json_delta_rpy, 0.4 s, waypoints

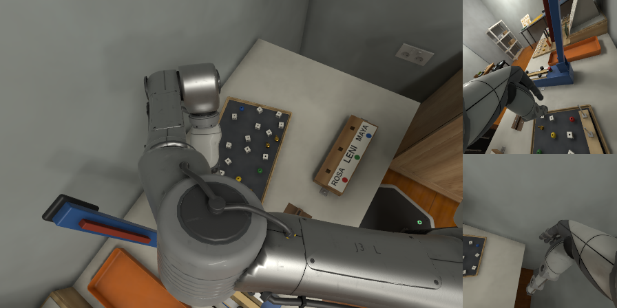R 623 -40 461, 0 0 -100, 100 0 0, 104, tips 9 -10 133, 25 112 135, 7 113 135, -11 113 131. L 553 439 191, -5 8 -100, 76 -64 -9, 6, tips 16 -35 134, 17 -66 135, 7 -47 81, -11 -44 71. Camera 331 442 778, 34 -12 -93, -63 -77 -13

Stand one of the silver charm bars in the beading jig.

{"right": {"position": {"x": 0.0, "y": -0.1, "z": 0.0}, "rotation": {"roll": 0.1, "pitch": 0.0, "yaw": 0.0}, "index": {"index_x": 0.0, "index_y": -0.1, "index_z": 0.0}}, "left": {"position": {"x": 42.5, "y": 34.2, "z": -37.2}, "rotation": {"roll": -1.4, "pitch": 0.9, "yaw": -16.6}, "thumb": {"thumb_x": -0.3, "thumb_y": 0.0, "thumb_z": 0.0}, "index": {"index_x": -0.1, "index_y": -0.5, "index_z": 0.1}, "middle": {"middle_x": -0.1, "middle_y": 0.1, "middle_z": 0.1}, "ring": {"ring_x": 0.0, "ring_y": 0.0, "ring_z": -0.4}}}
